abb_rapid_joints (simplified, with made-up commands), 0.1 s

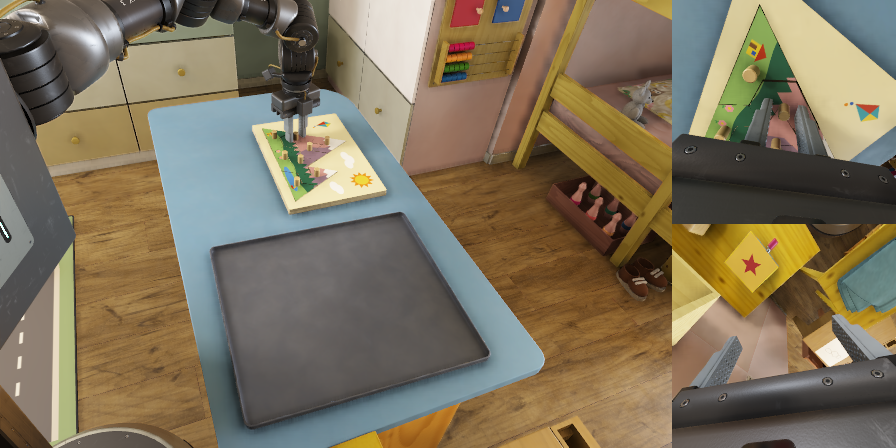R joints -13 135 20 113 -71 40 134, 416 -457 382, 0 0 -100, 0 100 0, 110. L joints 94 80 -126 58 -62 18 27, 341 772 35, 0 0 -100, 71 71 0, 29. Torso joints 740. Base. Camera 493 -246 731, -2 72 -70, 99 9 6
T_ROB_R: MoveAbsJ [-13.2,135.3,20.3,112.7,-70.9,40.1,133.5], v10, fine, tool0;
T_ROB_R: g_MoveTo 110.0;
T_ROB_L: MoveAbsJ [93.9,79.7,-126.3,57.6,-61.5,17.6,27.2], v10, fine, tool0;
T_ROB_L: g_MoveTo 28.5;
Set_torso [740.1];
Set_base [0.0,0.0,0.0];

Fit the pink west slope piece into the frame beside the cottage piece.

T_ROB_L: MoveAbsJ [93.9,79.7,-126.3,57.7,-61.5,17.5,27.2], v10, fine, tool0;
T_ROB_L: g_MoveTo 32.5;
